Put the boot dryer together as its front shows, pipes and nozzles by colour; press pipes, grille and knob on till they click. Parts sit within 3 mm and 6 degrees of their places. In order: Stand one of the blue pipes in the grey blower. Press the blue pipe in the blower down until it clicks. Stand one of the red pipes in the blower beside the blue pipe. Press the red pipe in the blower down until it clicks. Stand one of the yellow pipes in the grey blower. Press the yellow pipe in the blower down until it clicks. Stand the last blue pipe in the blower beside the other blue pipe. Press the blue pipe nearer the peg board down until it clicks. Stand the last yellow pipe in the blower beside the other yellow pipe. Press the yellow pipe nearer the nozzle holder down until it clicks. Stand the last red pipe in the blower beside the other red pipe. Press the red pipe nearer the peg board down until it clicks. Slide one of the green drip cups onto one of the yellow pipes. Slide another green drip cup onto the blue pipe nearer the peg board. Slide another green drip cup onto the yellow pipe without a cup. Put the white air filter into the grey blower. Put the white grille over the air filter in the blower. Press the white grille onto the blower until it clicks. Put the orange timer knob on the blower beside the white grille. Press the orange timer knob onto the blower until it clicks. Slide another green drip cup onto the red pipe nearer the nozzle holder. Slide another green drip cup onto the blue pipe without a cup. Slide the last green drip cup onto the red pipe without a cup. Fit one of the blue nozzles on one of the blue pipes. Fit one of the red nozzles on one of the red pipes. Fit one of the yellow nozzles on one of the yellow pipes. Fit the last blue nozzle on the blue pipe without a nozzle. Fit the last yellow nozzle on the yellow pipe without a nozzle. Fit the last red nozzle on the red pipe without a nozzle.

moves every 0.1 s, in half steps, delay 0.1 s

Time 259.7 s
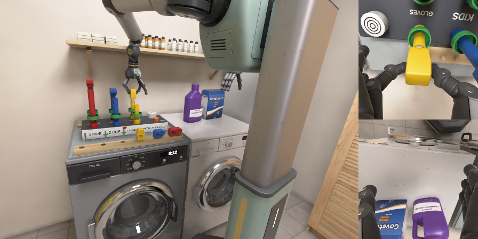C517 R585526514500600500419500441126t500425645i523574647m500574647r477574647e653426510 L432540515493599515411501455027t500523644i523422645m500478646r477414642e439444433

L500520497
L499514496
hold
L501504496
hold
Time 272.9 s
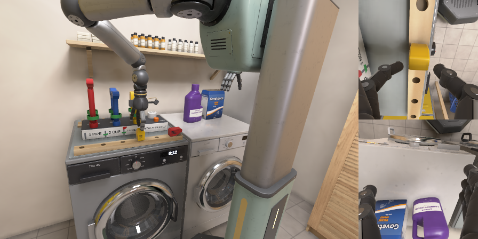C517 R585525514500600500419500441126t500425645i523574647m500574647r477574647e653425510 L456573453500600500544500410044t500532645i523400631m500470646r477398629e422461402

L501530499t500496500m500505500
L503520497t500496500m500505500
L501512496t500496500m500505500
Lt500496500m500505500
Lt500497499m500506498
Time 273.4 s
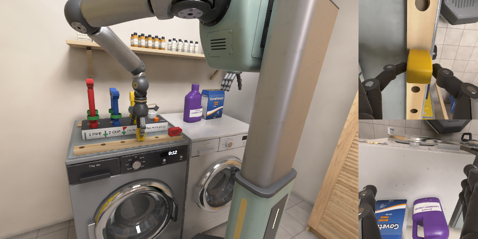C517 R585525514500600500419500441126t500425645i523574647m500574647r477574647e653425510 L456580453500600499544500410032t500527645i523400631m500477647r477398629e423466403

L500500497t500487496i500501500m500520492r500504504
Lt500479492i500503503m500532485r500506505
Lt500476490i500506504m500535482r500506505
Lt500475490i500505504m500535482r500506505
L500494497i500506504r500506505
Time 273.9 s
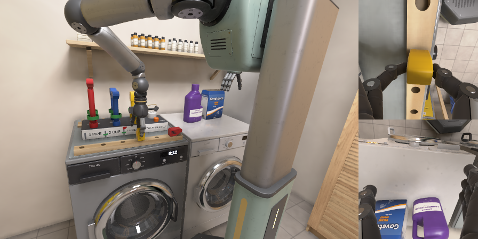C517 R585525514500600500419500441126t500425645i523574647m500574647r477574647e653425510 L456580453500600500544500410027t500525644i523406636m500480646r477403634e423466403

L501488499i500507504r500507505
L501480499e496484499
L500472497i500506504e496478499
L500466497i500507504r500504502
L500458500501502499500r500505503
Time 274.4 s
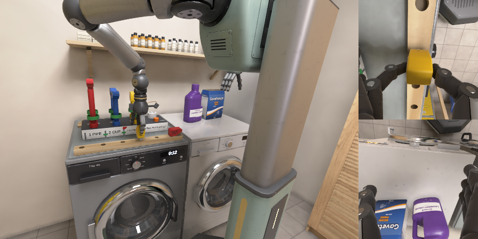C517 R585525514500600500419500441126t500425645i523574647m500574647r477574647e653426510 L456575453500600500543500410027t500524644i523414641m500479646r477411640e422463402

L499442504501514499500i500503501r500505503
L497426511503530497500i500502501r500505503
L494416520504548496500i500503501e496444490
L488410528506562497500e500436497
L483414534506566500500e501442499
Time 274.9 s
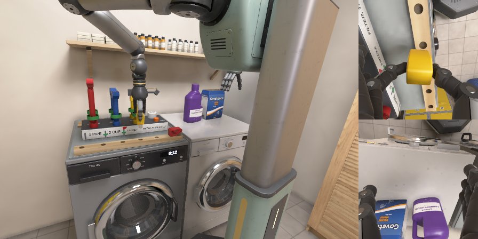C517 R585525514500600500419500441126t500425645i523574647m500574647r477574647e652425510 L455557457502600503517502401027t500524644i523421645m500479646r477418644e420453399

L480424537503566500500
L471432542503568500500
L467442549501568501500
L463454556500568503500
L464466563499568504500e526468558
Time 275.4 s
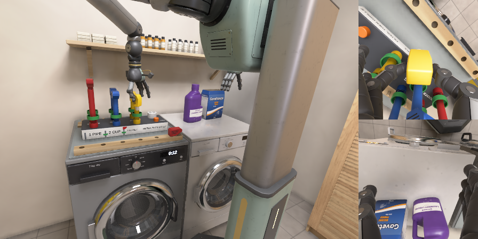C517 R585525514500600500419500441126t500425645i523574647m500574647r477574647e653425510 L448538469504600504455505411027t500524644i523422645m500479646r477418644e422440401

L470478572497568506500e535470572
L481488578497564506500e542482582
L496498576499556504500e544494582
L508506562499544504500
L508506534500526503500
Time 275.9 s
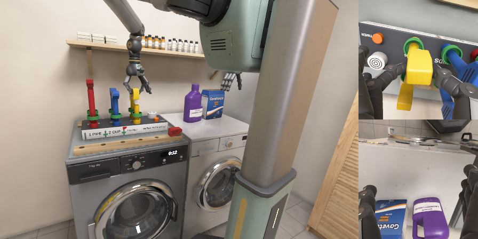C517 R585526514500600500419500441126t500425645i523574647m500574647r477574647e653426510 L443535489501600500414501450027t500524644i523422645m500479646r477418644e431434419

hold
hold
hold
hold
hold
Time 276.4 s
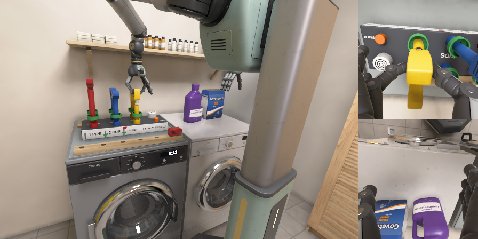C517 R585525514500600500419500441126t500425645i523574647m500574647r477574647e653426510 L444536492500600500410500456027t500524644i523422645m500479646r477418644e434434424

hold
L501498499
hold
hold
hold
L500502497504500501500
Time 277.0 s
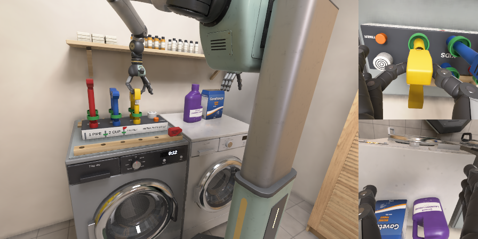C517 R585525514500600500419500441126t500425645i523574647m500574647r477574647e653426510 L444536492500600500410500456027t500524644i523422645m500479646r477418644e434434424

L501504496
L500508494504500501500
L499512496
L499518496500500500500
L500522497
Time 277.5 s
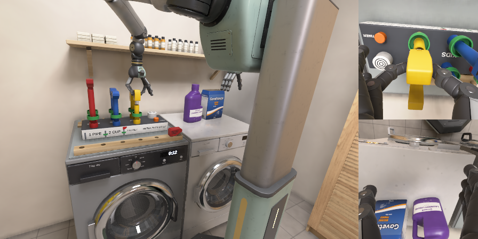C517 R585525514500600500419500441126t500425645i523574647m500574647r477574647e653426510 L444538492499600503410500456027t500524644i523422645m500479646r477418644e433435423

L500526497
L500524497
L501516496
L501508496
hold
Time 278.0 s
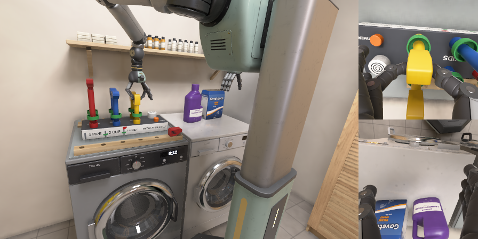C517 R585525514500600500419500441126t500425645i523574647m500574647r477574647e653426510 L444544492499600502410500456027t500525644i523422645m500479646r477418644e433439424

L501502496
hold
hold
Lt500488496m500519493
L501502496500498500500t500499500m500501500
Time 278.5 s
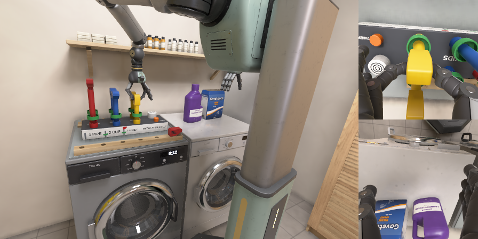C517 R585525514500600500419500441126t500425645i523574647m500574647r477574647e653426510 L444544492499600502410500456027t500525644i523422645m500479646r477418644e433439424

Lt500501500m500499500
L501502496500502500500
Lt500501500
Lm500499500
Lt500505500i500498499m500495500r500499499
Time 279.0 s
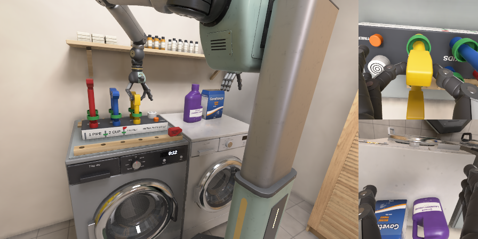C517 R585525514500600500419500441126t500425645i523574647m500574647r477574647e653426510 L444544492499600502410500456032t500527644i523422645m500477646r477418644e433439425

Lt500508500i500488493m500490500r500489493
L500496497i500483491m500492500r500487492
L500490497t500504500i500484490m500496500r500487491
L500472497t500500501i500488491r500490492
L506456494500502500500i500495496r500492493
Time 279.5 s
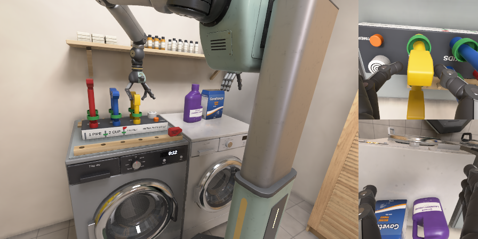C517 R585525514500600500419500441126t500425645i523574647m500574647r477574647e653426510 L444543492499600502410500456047t500534644i523405636m500469646r477405636e433438424

L530450485497518503500r500494495e508464500
L560454475497538506500i500497497e516454504
L581472471494552508500i500496496
L588490470493558510500i500496496r500499499
L588504473490562507500
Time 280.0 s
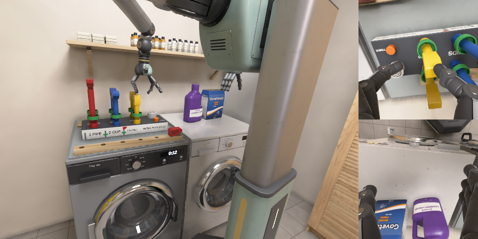C517 R585525514500600500419500441126t500425645i523574647m500574647r477574647e653426510 L455533488495600501402495479046t500533645i523402633m500469646r477398630e436429424

L582512475489562506500
L575522477489560506500
L571534475489562503500e543502547
L568550472487562501500
L565564472489560500500
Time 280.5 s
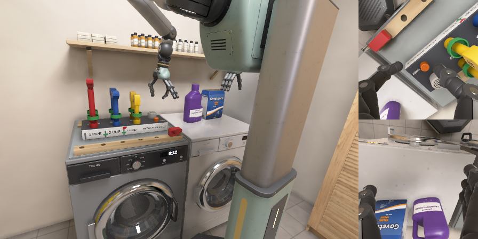C517 R585526514500600500419500441126t500425645i523574647m500574647r477574647e653426510 L477538482488599496408490538046t500533645i523398629m500469646r477397629e446428436

L557576472490556498500
L550584474490552498500
L543588475490546498500
L541588476493542499500
L531580478496536499500e521574521
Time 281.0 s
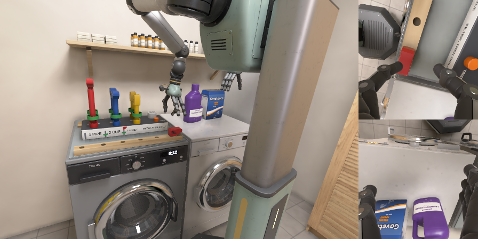C517 R585525514500600500419500441126t500425645i523574647m500574647r477574647e652425510 L492560475485599492439497579046t500533645i523398629m500469646r477397629e457440448

Re496496501 L523570483496526499500e507578510
L511542489497514497500e503550503
Le501516501
hold
hold
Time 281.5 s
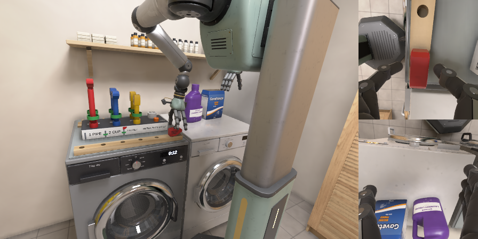C517 R585525514500600500419500441126t500425645i523574647m500574647r477574647e652425510 L497574472485599492457501590046t500533645i523398629m500469646r477397629e460454451

hold
hold
hold
hold
L499498496
hold
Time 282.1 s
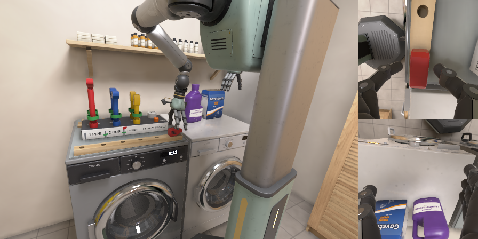C517 R585525514500600500419500441126t500425645i523574647m500574647r477574647e652425510 L497574472485599492456501590046t500533645i523398629m500469646r477397629e460454451

hold
hold
L501518499t500496500m500503501e497528497
L501534501501500501500t500495500m500504501e500552497
L500538500t500494500m500505500e504548499
L500530500t500494500m500506500e504534499
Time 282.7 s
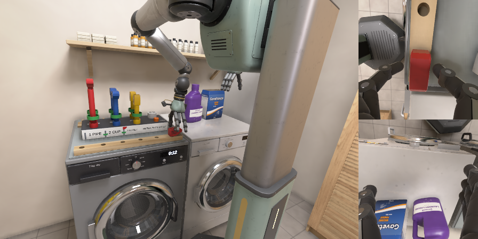C517 R585526514500600500419500441126t500425645i523574647m500574647r477574647e652425510 L498578472485598492456500590042t500530645i523398629m500471647r477397629e460459451

L500522497t500494500m500506500e504526499
L501512496t500494500m500505500e500520497
L500504497t500499500m500506500
Lt500494498i500501501m500509497r500501501
Lt500485494i500503503m500522491r500504504
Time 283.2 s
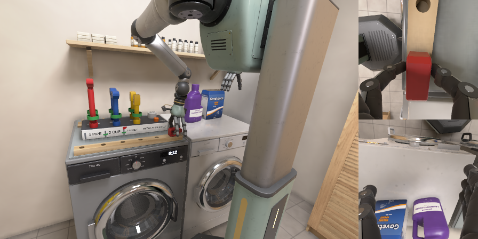C517 R585526514500600500419500441126t500425645i523574647m500574647r477574647e652425510 L498583473484598492456500590031t500525646i523398629m500477647r477397629e460465450

Lt500475489i500506505m500534483r500506505
L500496497t500474489i500506505m500536482r500506505e497504497
L500488497i500506505r500506505e492504494
L500480497i500506505m500536482r500506505e494496497
L500472497i500507505r500507505e497488500
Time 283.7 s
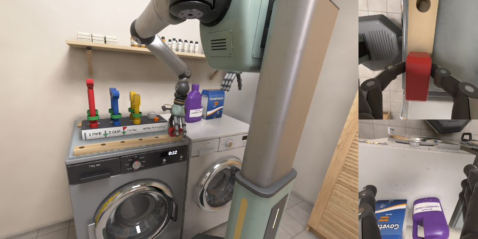C517 R585526514500600500419500441126t500425645i523574647m500574647r477574647e652425510 L498582473484599492456500590027t500523644i523404635m500478646r477404634e459466449

L500466497i500507504
L496460496500502500500i500506504
L480446494500508500500i500507504r500504503
L463434491501514499500i500507504r500505503
L444428488501520499500i500504502r500504502
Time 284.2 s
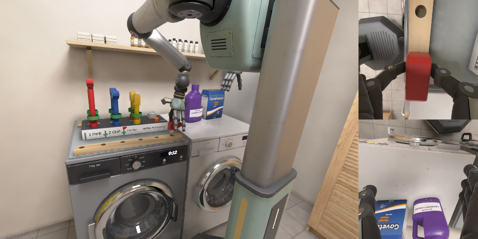C517 R585526514500600500419500441126t500425645i523574647m500574647r477574647e652425510 L496572472484598493459500591027t500523644i523413641m500478646r477411640e455459448

L429424485501524499500i500503501r500501500
L424424485501526499500i500503501r500501501
L422426484501528499500i500503501r500503502
L421430482501532499500i500503501r500503501
L417430484501534499500r500498499e451438419
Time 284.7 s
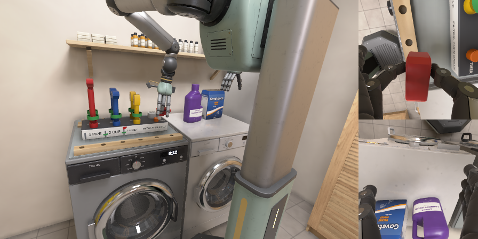C517 R585525514500600500419500441126t500425645i523574647m500574647r477574647e652425510 L478552469484599499480498598027t500523644i523420644m500478646r477415643e440442434

L415436482500534497500r500499499e458442415
L412438482500534497500e464458415
L408442481499538499500m500537481r500500499e465466411
L407446479497542497500r500502501
L403452481497544497500r500504502
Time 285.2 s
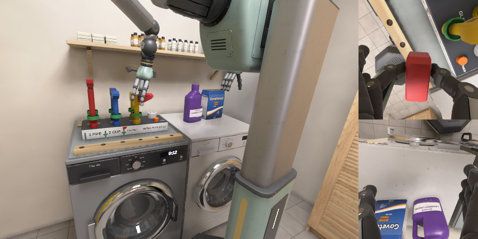C517 R585525514500600500419500441126t500425645i523574647m500574647r477574647e653425510 L454535466487599504514498599027t500523644i523422645m500478646r477416643e428428409

L401458482497546497500
L400464484494550497500
L398468485496552499500
L397472492499552499500e492506463
L395474496500552500500e493510476
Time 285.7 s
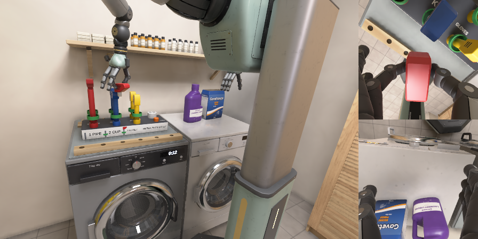C517 R585525514500600500419500441126t500425645i523574647m500574647r477574647e653425510 L427524461492600505555500583027t500523644i523422645m500478646r477420644e423424390

L397472506503552503500e497504489
L402472515507550504500e496510496
L418476519510542507500e496512501
L435484519508532509500
L466490511504518507500
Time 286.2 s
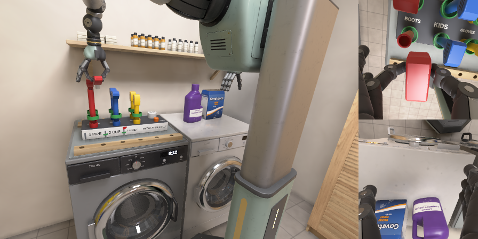C517 R585525514500600500419500441126t500425645i523574647m500574647r477574647e653425510 L400517464494599513586499551027t500523644i523422645m500478646r477420644e422427385

L491496503
L501498499501500501500
L503498497
L501498499
L492500497
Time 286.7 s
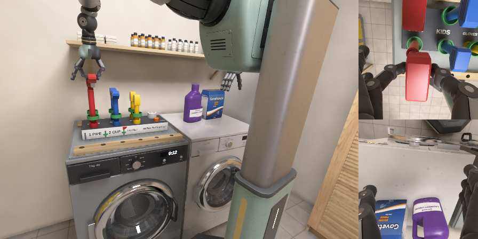C517 R585525514500600500419500441126t500425645i523574647m500574647r477574647e653425510 L395516466492599515590500544027t500523644i523422645m500478646r477420644e422427386

L484502496500502500500
L486502494
L492500497
L497504497
L501510496
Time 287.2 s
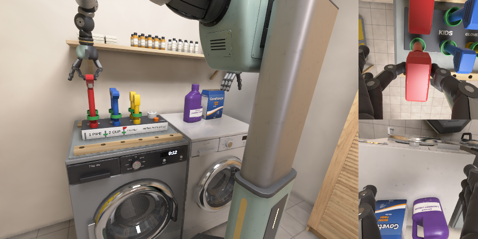C517 R585525514500600500419500441126t500425645i523574647m500574647r477574647e653425510 L392517466493599515590500543027t500523644i523422645m500478646r477420645e422427386

L501518496
L501522499
L501524499
L501522499
L501516499
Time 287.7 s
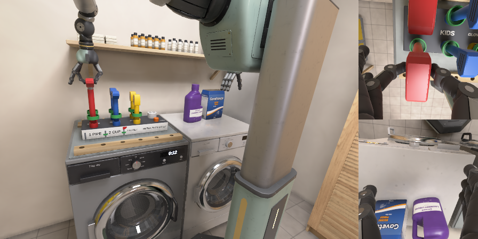C517 R585525514500600500419500441126t500425645i523574647m500574647r477574647e653425510 L392522466493599515590500543027t500523644i523422645m500478646r477420645e421430387

L500510500
L500504500
hold
hold
hold
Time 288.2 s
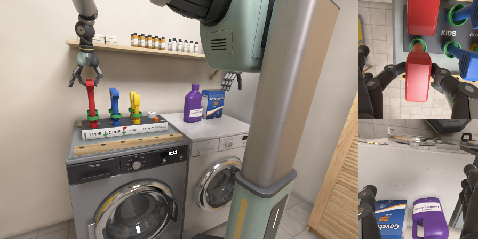C517 R585525513500600500419500441126t500425645i523574647m500574647r477574647e652425510 L392525466492599515590500543027t500523644i523422645m500478646r477420645e421431388

Lt500487496m500520493
L500502500500498500500t500500501m500501500
L500502500500500500500t500501500m500499500
hold
Lt500501499
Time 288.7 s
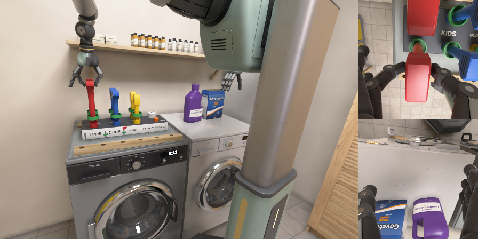C517 R585525514500600500419500441126t500425645i523574647m500574647r477574647e652425510 L392525466492599515590500543031t500525645i523422645m500476647r477420645e421431388

Lm500500499
Lt500505500i500498499m500496500r500499499
Lt500510500i500488494m500491500r500488493
L501496499t500512500i500483491m500488500r500486492
L501490499t500512500i500486492m500488500r500485490
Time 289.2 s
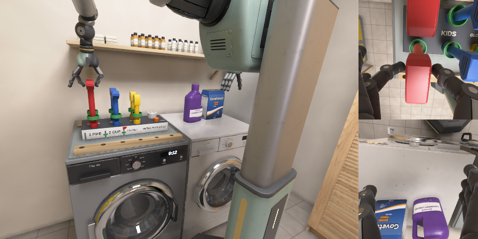C517 R585525514500600500419500441126t500425645i523574647m500574647r477574647e653425510 L392525466493599515590500543043t500531644i523416642m500470646r477414641e421431388

L501476499t500512500i500488491m500489500r500488491
L503460497501500501500t500512500i500491493m500489500r500491493
L509444486510500504500t500513500i500493494m500489500r500494495
L514434475520500509500t500513500m500488500
L523440466525500512500t500513500i500499499m500488500
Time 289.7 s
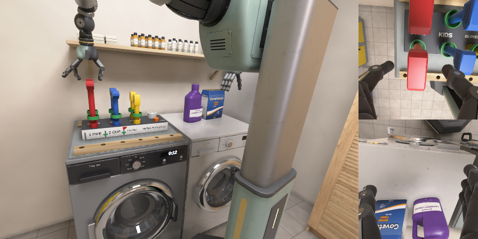C517 R585526514500600500419500441126t500425645i523574647m500574647r477574647e653425510 L393515465490597520590500543077t500548645i523399631m500453646r477399630e421428383

L533446465530500513500t500510500m500490500r500499499
L546448466530502513500m500494500
L554446467530502513500i500497497
L548452472525500512500i500497497
L536462476523500509500
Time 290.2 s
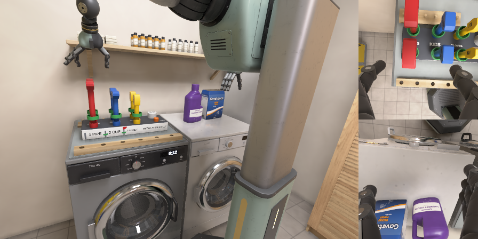C517 R585525513500600500419500441126t500425645i523574647m500574647r477574647e652425510 L403500456478586545590500543099t500559645i523400631m500442647r477398629e423434353

L520476486514500506500
hold
hold
hold
hold
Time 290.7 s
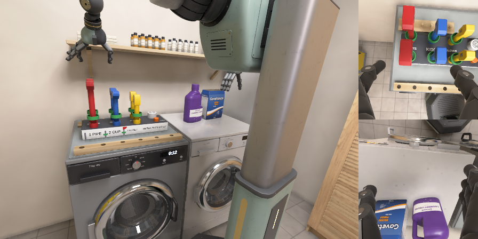C517 R585525514500600500419500441126t500425645i523574647m500574647r477574647e652425510 L406496454475582552590500543100t500559645i523400631m500442647r477398629e425440343

L503498497
L504498496
L506498497
hold
hold
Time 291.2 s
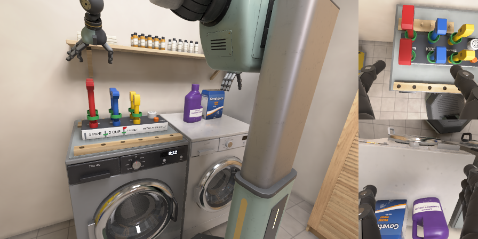C517 R585525514500600500419500441126t500425645i523574647m500574647r477574647e652425510 L407496454475582552590500543100t500559645i523400631m500442647r477398629e425440343

hold
hold
hold
hold
hold
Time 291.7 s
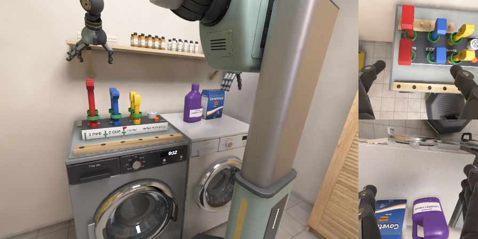C517 R585525514500600500419500441126t500425645i523574647m500574647r477574647e652425510 L407496454475582552590500543100t500559645i523400631m500442647r477398629e425440343

hold
hold
hold
hold
hold
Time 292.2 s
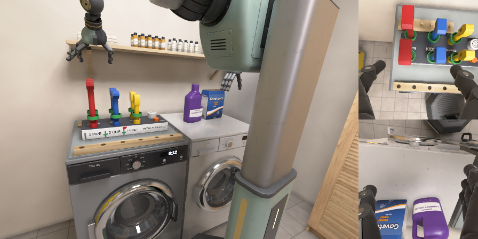C517 R585525514500600500419500441126t500425645i523574647m500574647r477574647e652425510 L407496454475582552590500543100t500559645i523400631m500442647r477398629e425440343

done
